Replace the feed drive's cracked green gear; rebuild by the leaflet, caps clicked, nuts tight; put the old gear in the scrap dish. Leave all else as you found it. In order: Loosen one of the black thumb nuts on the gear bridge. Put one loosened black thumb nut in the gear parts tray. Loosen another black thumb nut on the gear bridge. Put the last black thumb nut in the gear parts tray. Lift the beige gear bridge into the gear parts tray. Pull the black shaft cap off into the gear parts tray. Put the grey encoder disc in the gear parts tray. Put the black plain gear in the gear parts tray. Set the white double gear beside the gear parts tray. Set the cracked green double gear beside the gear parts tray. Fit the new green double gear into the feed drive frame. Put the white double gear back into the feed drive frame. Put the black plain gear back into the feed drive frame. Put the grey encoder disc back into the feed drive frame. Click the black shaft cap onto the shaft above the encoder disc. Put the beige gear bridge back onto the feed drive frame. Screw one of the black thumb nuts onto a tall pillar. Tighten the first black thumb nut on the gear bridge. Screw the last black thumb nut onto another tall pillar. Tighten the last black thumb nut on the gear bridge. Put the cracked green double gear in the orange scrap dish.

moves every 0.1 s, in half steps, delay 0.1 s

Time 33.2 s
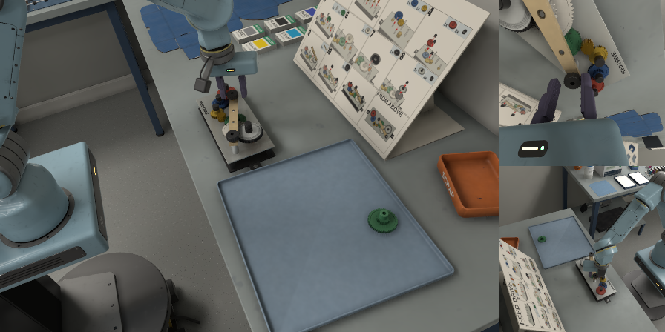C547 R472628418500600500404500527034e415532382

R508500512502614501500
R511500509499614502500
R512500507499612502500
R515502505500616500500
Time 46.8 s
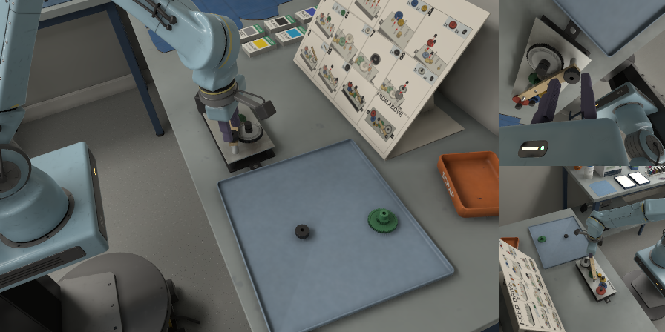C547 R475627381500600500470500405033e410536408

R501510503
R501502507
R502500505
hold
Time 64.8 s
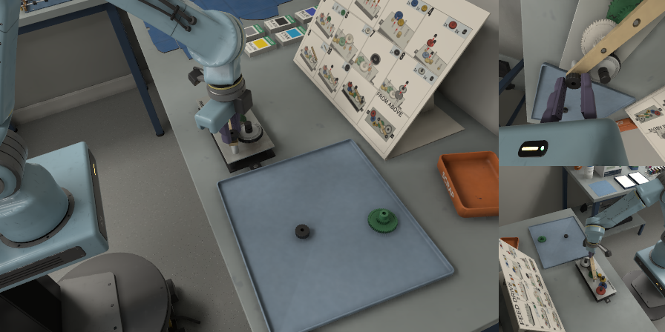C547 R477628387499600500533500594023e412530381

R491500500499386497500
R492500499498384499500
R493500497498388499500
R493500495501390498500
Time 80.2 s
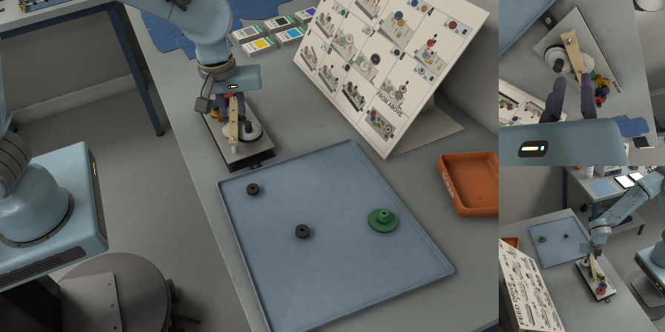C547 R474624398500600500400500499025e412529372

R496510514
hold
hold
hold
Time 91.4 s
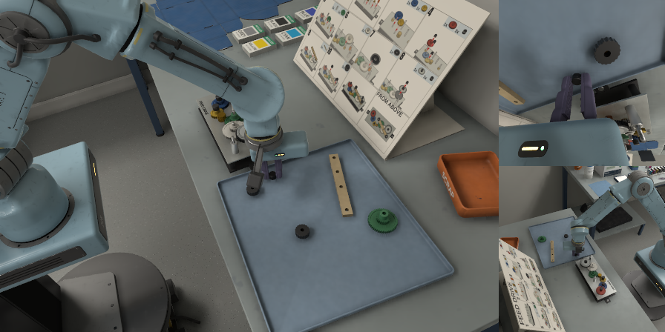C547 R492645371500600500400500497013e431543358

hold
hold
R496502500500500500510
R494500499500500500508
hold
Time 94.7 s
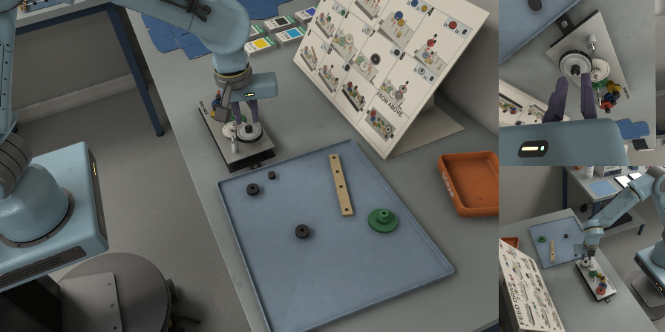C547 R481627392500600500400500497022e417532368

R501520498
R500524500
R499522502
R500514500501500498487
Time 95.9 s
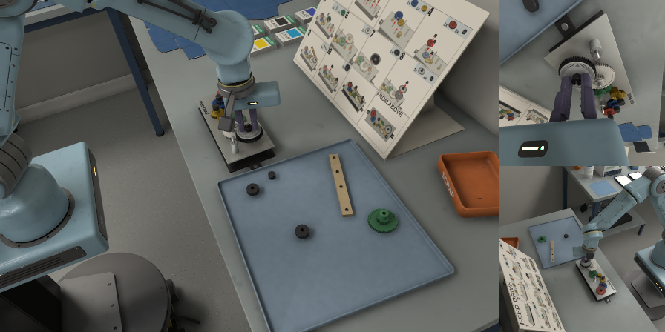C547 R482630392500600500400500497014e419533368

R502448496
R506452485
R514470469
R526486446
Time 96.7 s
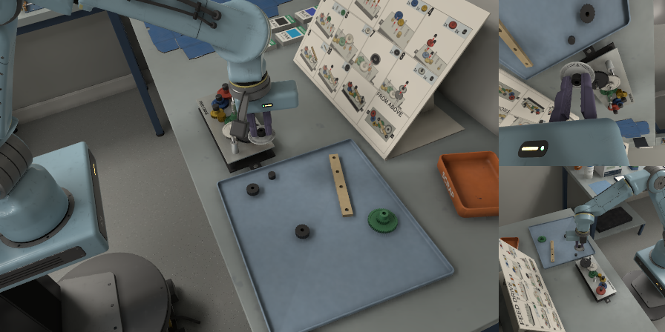C547 R492623371500600500400500497014e420535359

R541554411
R532566431
R523572451
R513566475
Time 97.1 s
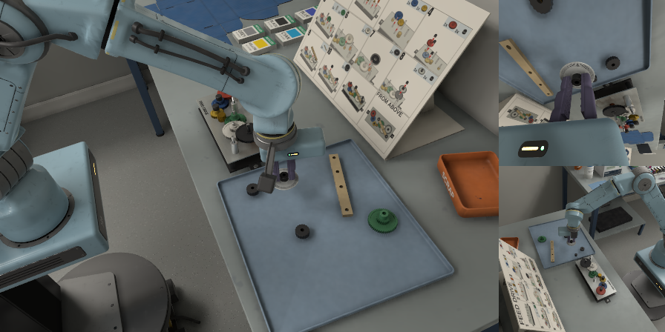C547 R499636356500600501400500497014e429544351

R505556489
R501538498
R499522502
R499510502
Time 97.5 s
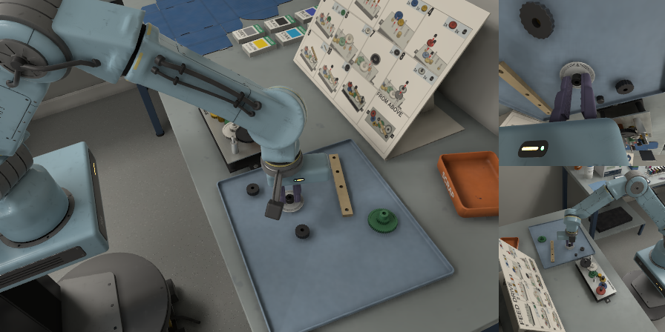C547 R500645355500600500400500497014e433548350

hold
hold
R496502500500500500510
R494500499500500500508
R496498500
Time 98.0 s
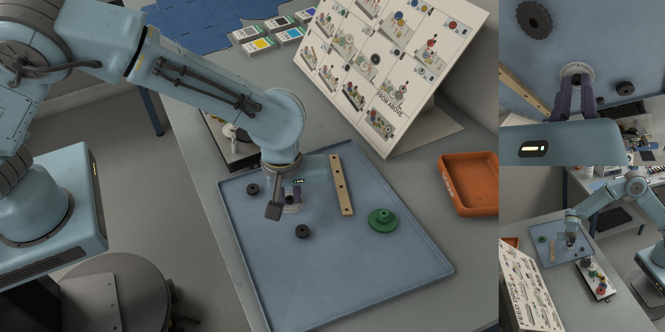C547 R499645355500600500400500497022e433547350

hold
R500490500
R500478500
R498460504
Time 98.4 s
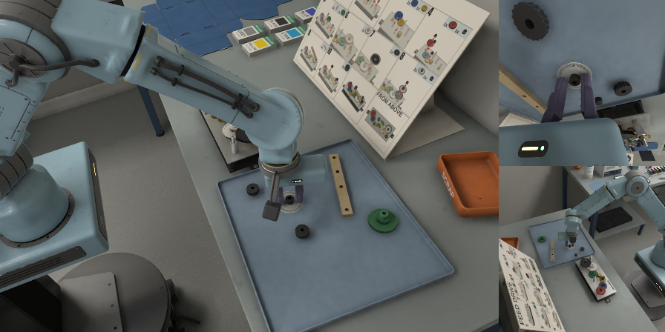C547 R499643355500600500400500497023e432546350

R494446508
R487432520500498500500
R478430536499496502540
R465438557499494502500
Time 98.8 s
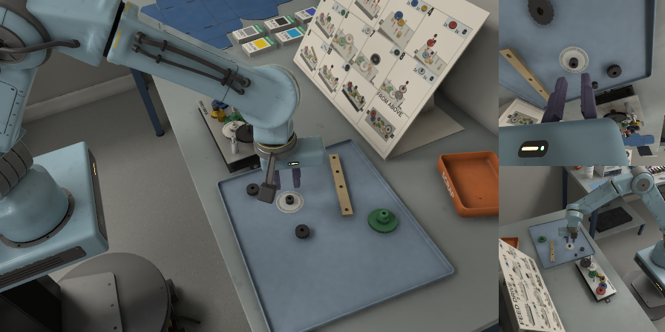C547 R498633357500600500400500496023e427542352

R456450572500492500500
R451468579500490500500
R447484586500490500500
R449496583500490500500
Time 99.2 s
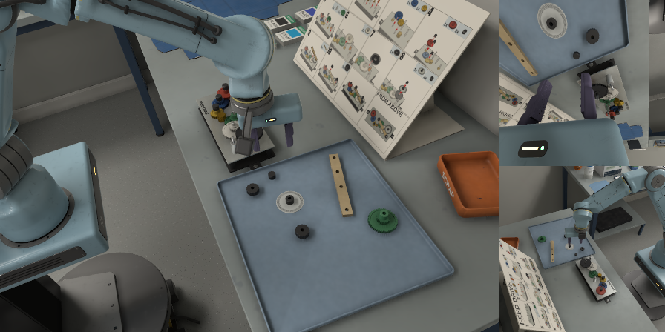C547 R487622373500600500401500489062e416532361

R454500576500492500500
R462508562502494501500
R471518546502494501500
R484528526
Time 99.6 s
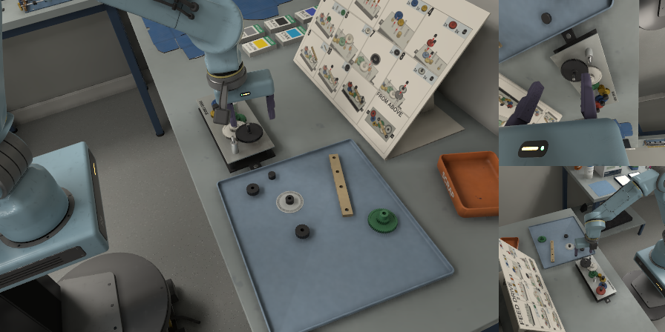C547 R478623388500600500401500484063e412529366

R494534515
R498530504
R499518502
R500510500
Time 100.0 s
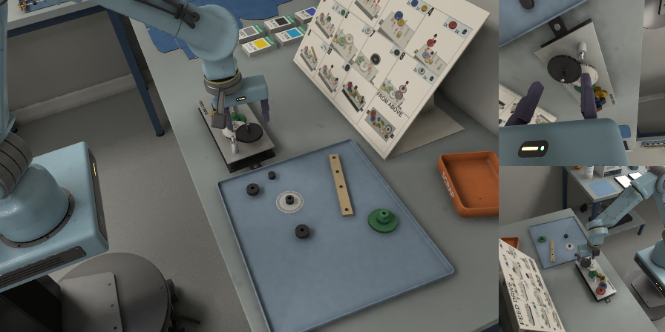C547 R476628391500600500401500483063e414530367

hold
hold
hold
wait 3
R498504499
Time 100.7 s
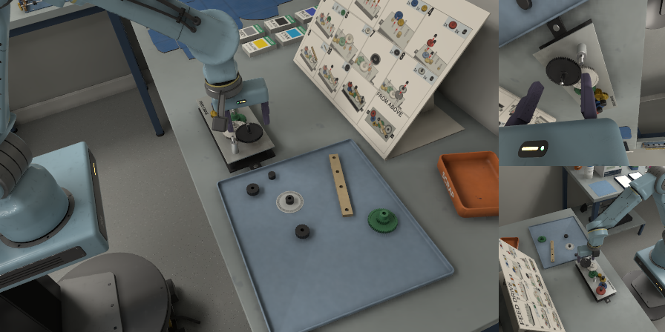C547 R476630391500600501401500483063e415531367

R498510499497500501500
R500518500
R501522503
R500518500
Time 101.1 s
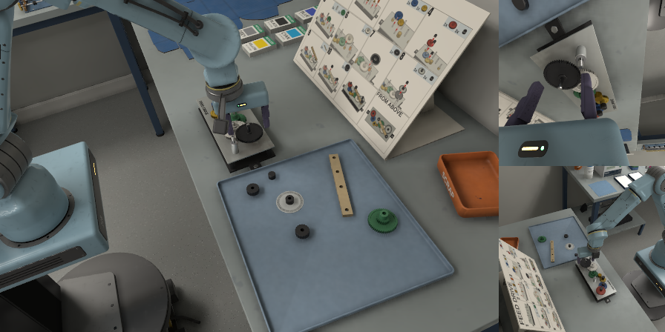C547 R476633391500600499401500483063e417532367

R500512500500500500485
R504508500
R506504501
hold
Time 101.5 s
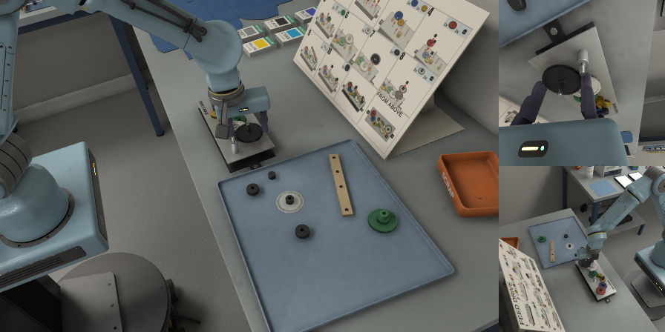C547 R477635391500600499402500483055e418533368

R500500500
hold
hold
R500500500500500500490
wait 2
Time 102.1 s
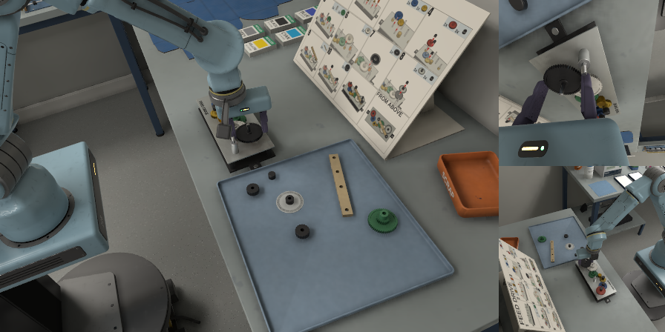C547 R477635391500600499401500483054e418533368

R500490500
R498476499
R498456499
R498442499
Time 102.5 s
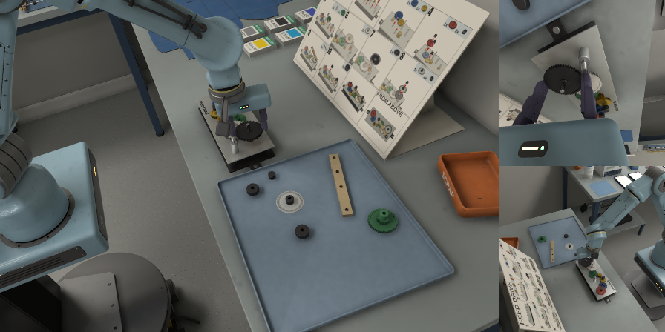C547 R477631391500600499402500483053e416531367

R500444491
R504460480
R509480458
R513494436
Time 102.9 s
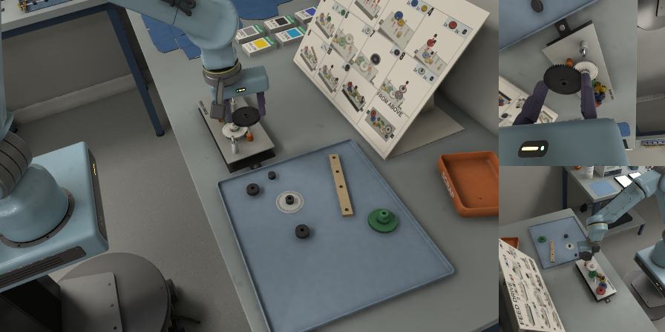C547 R478621388500600499402500483053e411529366

R518500412e503504458
R521500396
R522500390
R523500392
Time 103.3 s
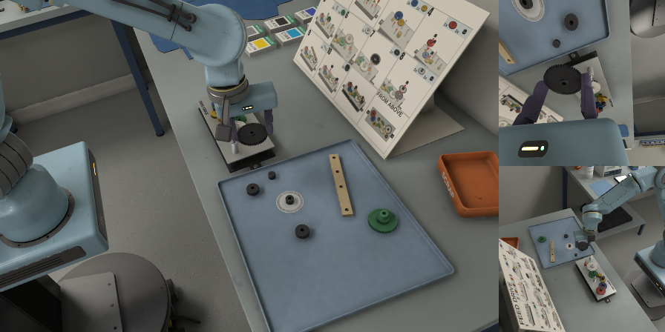C547 R481621369500600500401500483053e412530356

R524502390
R522504390
R521510391
R521520391
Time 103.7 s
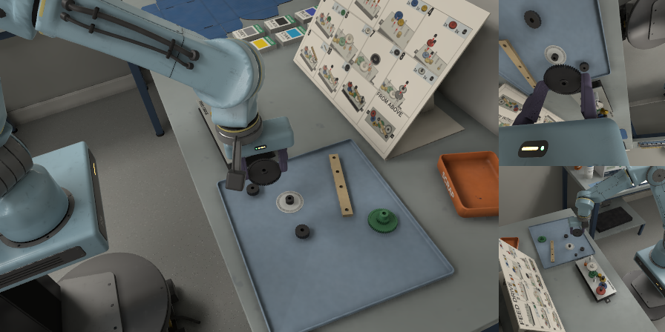C547 R486621346500600500402500483053e415534346

R521538396
R518552408
R515566426
R510572446
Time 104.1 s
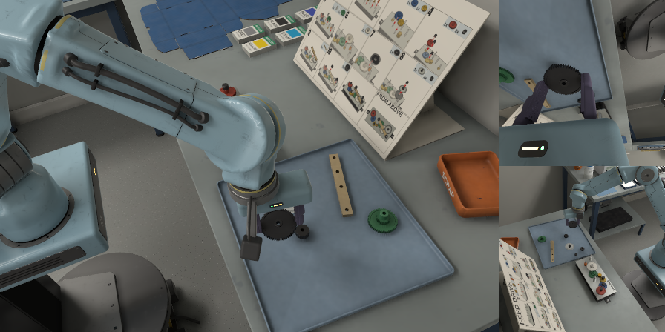C547 R490630324499600500401499483053e421542336

R506566472
R503556488
R501538498
R499524502
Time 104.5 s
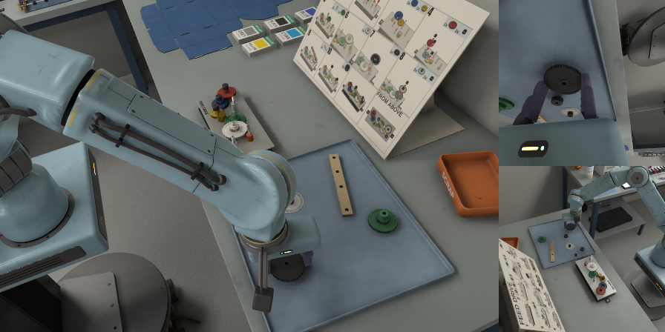C547 R492644319499600500402499483053e426548332

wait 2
R500502500
hold
R500502500500500500510
R496502500500500500505
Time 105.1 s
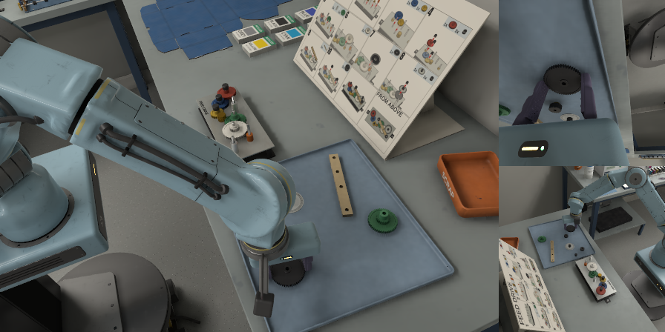C547 R492645319500600500402500483053e426548331

R494502499499500502509
R496498498
hold
hold
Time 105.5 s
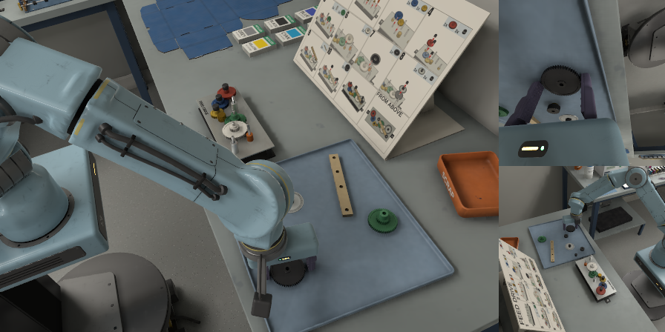C547 R491646319499600500402499483063e426548332

R500498500
R500490500
R499478502
R498458504
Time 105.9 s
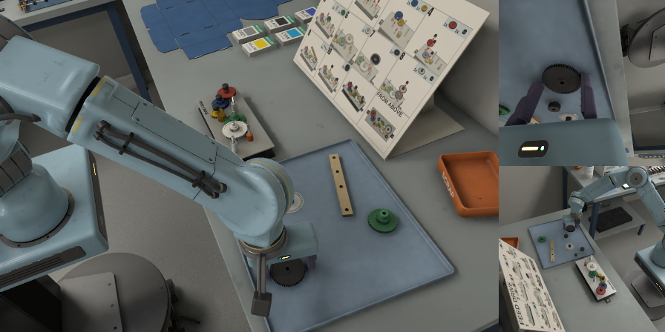C547 R491644319499600500402499483063e425548332

R499440508
R494430524500502500500
R490428544500502500465
R484436567500502500500
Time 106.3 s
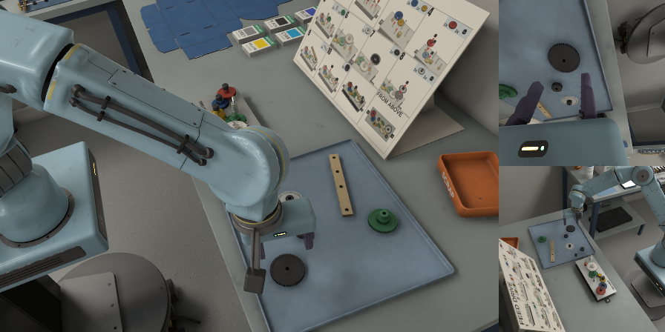C547 R489629324500600500401500484062e419540337

R480450585500502500500
R479468598500504500500
R478486602500506500500
R477496603502506501500
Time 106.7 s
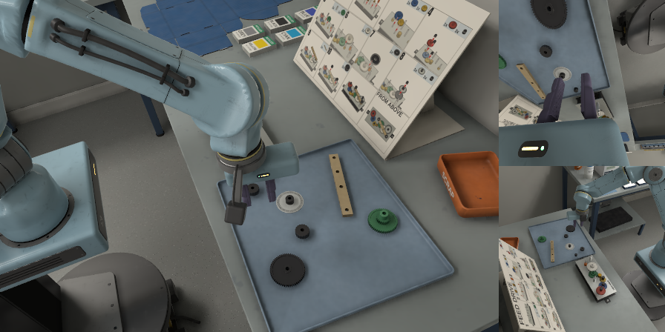C547 R485622344500600499401500486028e413532348

R477498603502506501500
R478500602500508500500
R477500603500508500500
R474500604500506500500
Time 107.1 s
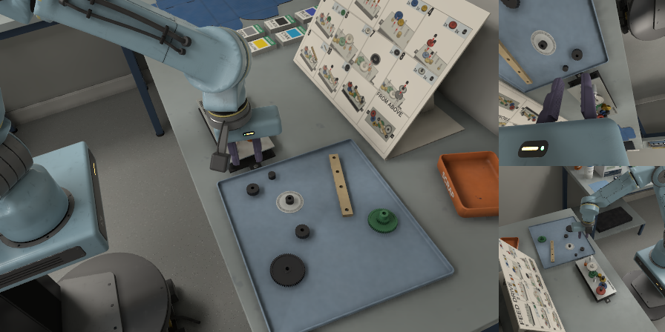C547 R480621366500600499400500492028e410529358

R475500603500506500500
R477500603
R478502595502504501500
R482506582
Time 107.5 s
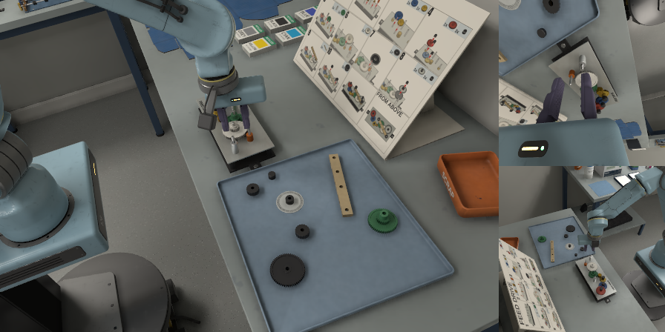C547 R475621385500600499400500495028e409527365

R486512563
R491524540500502500500
R495534522
R499530508
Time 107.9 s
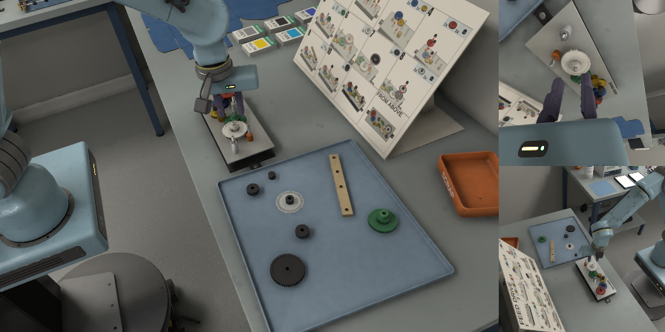C547 R472626397500600499400500497028e412529371

R500518500
R501510498
hold
R500500500
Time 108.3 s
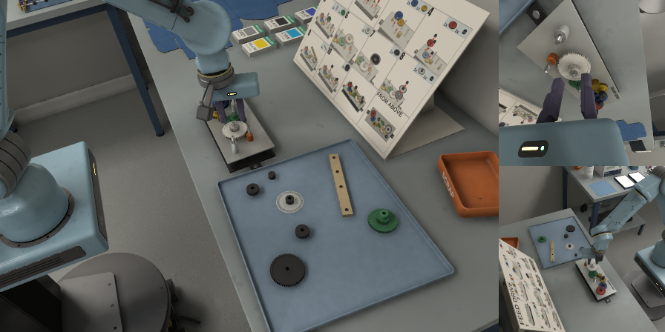C547 R472629397500600499400500497028e413529371

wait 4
R500506500
R500512500502500501500
R500518500
R500522500
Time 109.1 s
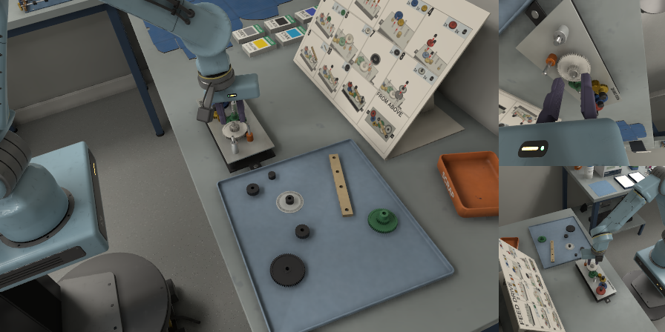C547 R472631397500600500400500497028e414530371

R500522500
R500516500500500500485
R504506500
R506502501
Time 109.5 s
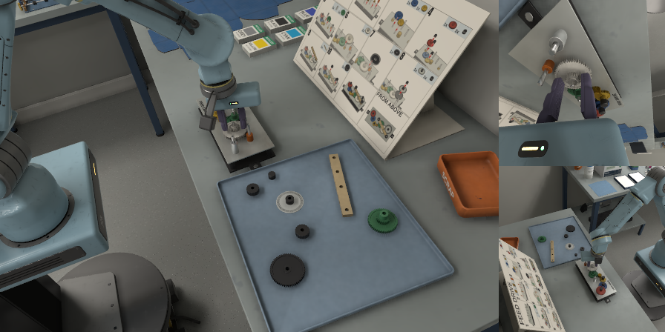C547 R472635397500600500400500497023e416531371

hold
R500500500
hold
R500500500500500500492
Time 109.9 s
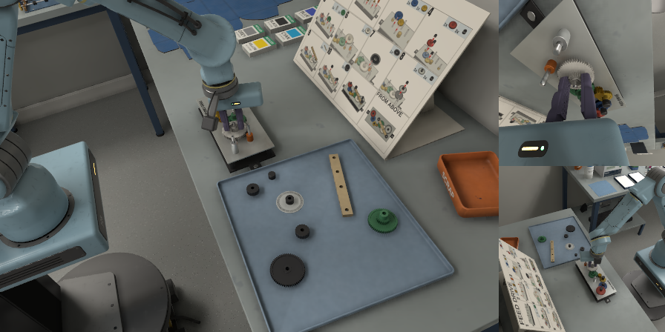C547 R473635397500600500400500497018e417532371

hold
hold
R500490500
R500476500
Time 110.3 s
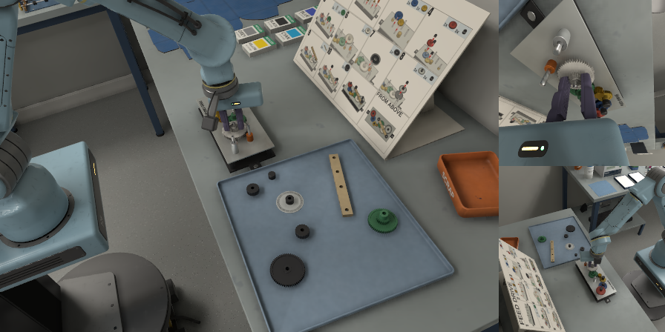C547 R473634397500600500400500497018e416531371

R500454500
R500440500
R500442496
R501450487
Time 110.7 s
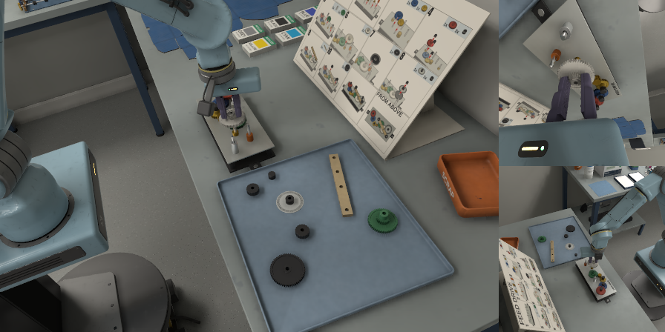C547 R473623397500600500400500497018e411528370

R506470470
R511488448
R516498424
R519500406
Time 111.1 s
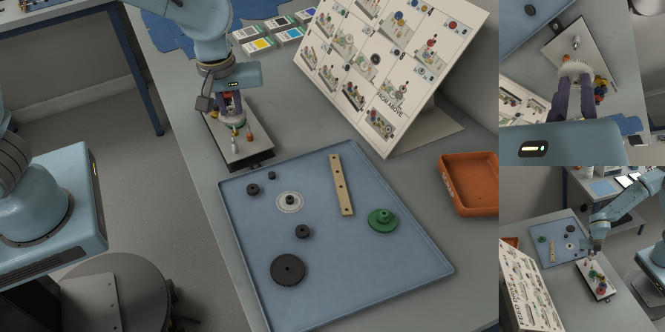C547 R476619387500600500400500497018e408527366

R521502396e504506456
R522504394e507510453
R520510393498500499500
R520522393
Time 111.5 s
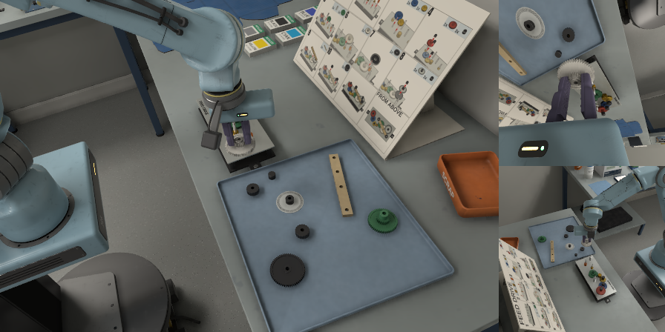C547 R480620364500600500400500497018e410529357

R520540398
R518556408
R515566430
R511572450
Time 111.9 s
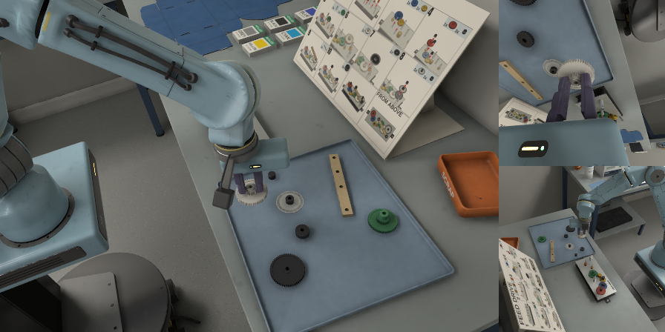C547 R484631345500600500400500497018e417535347

R505564474
R502552490
R501536498
R500524500
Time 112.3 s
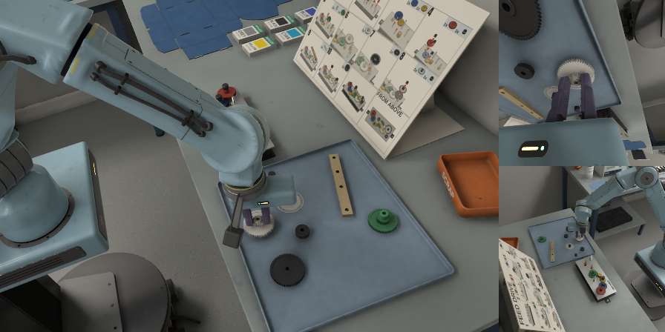C547 R485642341500600500400500497018e422540344

hold
hold
R496502500500500500510
R493502501
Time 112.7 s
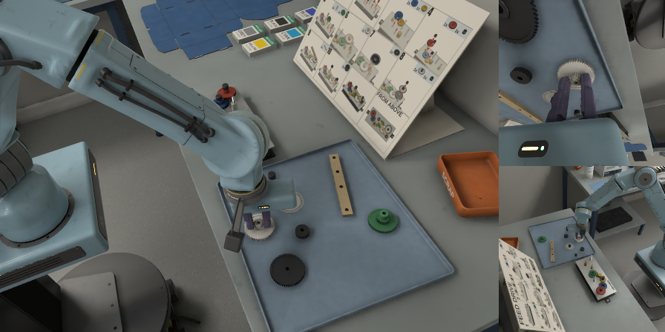C547 R484643341500600500400500497018e422540344

hold
R498498499
hold
R500498500
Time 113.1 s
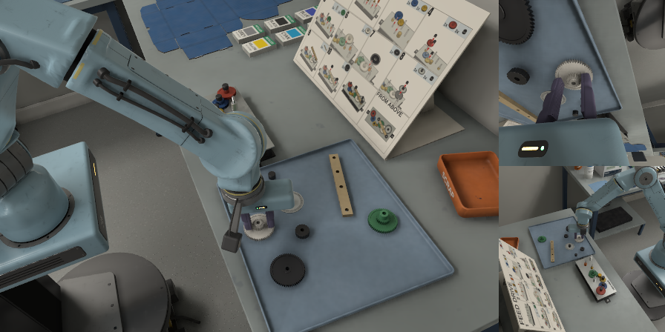C547 R484643341500600500400500497028e422540344

R500490500
R499474502
R499452506
R498436514500500500494
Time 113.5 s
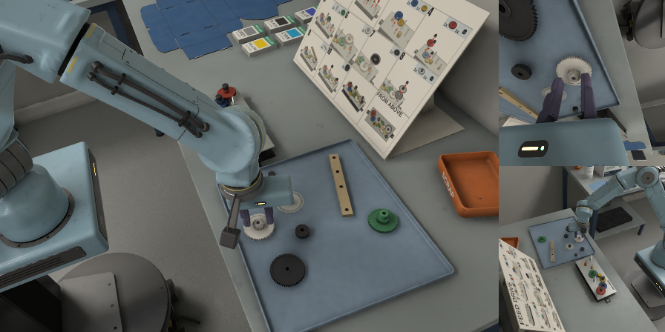C547 R484638342500600500400500497028e419537345

R494428534
R490428559
R487442586
R484464602
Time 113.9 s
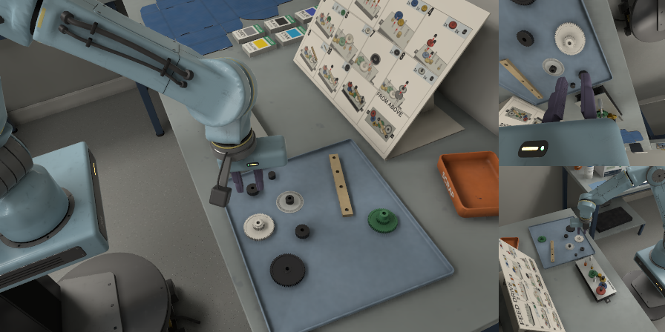C547 R482623354501600500400501497022e412531353

R483484610
R482494612
R481500609
R483500610502500501500
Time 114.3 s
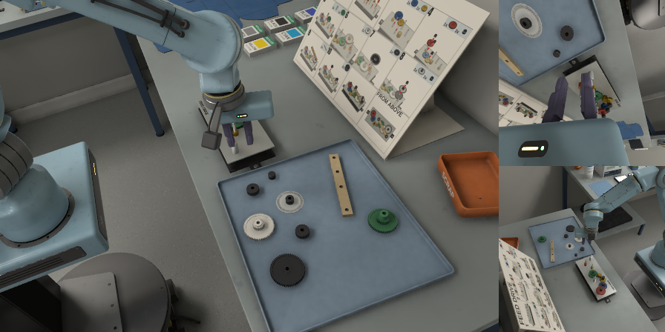C547 R478621377500600500400500497022e410528363

R482500612
R481502609
R483506595
R487510575
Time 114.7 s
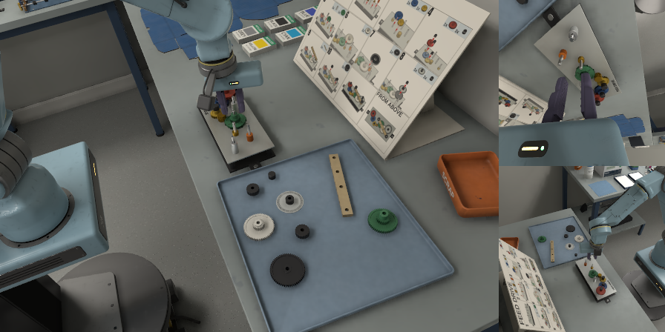C547 R474622400500600500400500497022e411528371

R492522549
R497534527
R500534511
R501522503
